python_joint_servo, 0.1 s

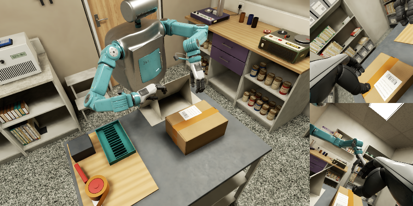R joints 39 53 -7 94 125 -76 -41, 460 -265 341, 6 69 -72, 38 65 65, 34, tips 15 22 124, 22 71 125, 4 72 125. L joints 100 4 -80 75 67 -75 47, 547 -79 308, -2 -2 -100, -90 43 1, 35, tips 15 -22 124, 21 -73 125, 4 -72 125. Torso joints 374. Base. Camera 976 -769 972, -54 49 -69, 72 69 -7
right.servo_j([0.682, 0.933, -0.113, 1.632, 2.185, -1.319, -0.709])
right.gripper.move(0.034)
right.move_thumb(0.015, 0.022, 0.124)
right.move_index(0.022, 0.071, 0.125)
right.move_middle(0.004, 0.072, 0.125)
left.servo_j([1.741, 0.070, -1.390, 1.308, 1.165, -1.313, 0.829])
left.gripper.move(0.035)
left.move_thumb(0.015, -0.022, 0.124)
left.move_index(0.021, -0.073, 0.125)
left.move_middle(0.004, -0.072, 0.125)
torso.move(0.374)
base.move(0.000, 0.000, 0.000)

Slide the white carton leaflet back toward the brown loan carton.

right.servo_j([0.646, 1.040, -0.147, 1.726, 2.161, -1.204, -0.471])
right.move_thumb(0.016, 0.022, 0.124)
left.servo_j([1.751, 0.180, -1.328, 1.380, 1.238, -1.360, 0.841])
left.gripper.move(0.031)
left.move_thumb(0.015, -0.026, 0.124)
left.move_index(0.021, -0.070, 0.125)
left.move_middle(0.004, -0.071, 0.125)
torso.move(0.373)
